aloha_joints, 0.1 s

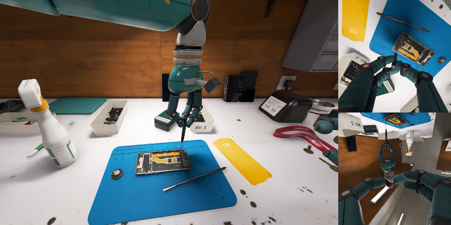R joints -15 49 3 120 -40 44 -5, 338 -223 932, 50 87 0, -87 50 -1, 33, tips 0 -26 130, 12 25 131, -12 24 131. L joints 93 22 -77 73 -96 83 -166, 487 -43 864, 0 0 -100, -55 84 0, 0, tips 0 9 145, 12 -7 147, -12 3 143. Torso joints 470. Base. Head -1 29. Camera 199 -1 1047, 88 -1 -48, -1 -100 0
[1.617, 0.376, -1.344, 1.281, -1.678, 1.451, -2.900, 0.00, 0.000, 0.009, 0.145, 0.012, -0.007, 0.147, -0.012, 0.003, 0.143, -0.254, 0.861, 0.046, 2.087, -0.702, 0.766, -0.095, 0.27, 0.000, -0.026, 0.130, 0.012, 0.025, 0.131, -0.012, 0.024, 0.131, 0.470, 0.000, 0.000, 0.000, -0.010, 0.498]

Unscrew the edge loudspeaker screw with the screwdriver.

[1.617, 0.376, -1.345, 1.280, -1.678, 1.451, -2.900, 0.00, 0.000, -0.004, 0.140, 0.012, 0.010, 0.139, -0.012, 0.006, 0.142, -0.253, 0.862, 0.046, 2.087, -0.702, 0.766, -0.095, 0.27, 0.000, -0.026, 0.130, 0.012, 0.025, 0.131, -0.012, 0.025, 0.131, 0.470, 0.000, 0.000, 0.000, -0.010, 0.495]
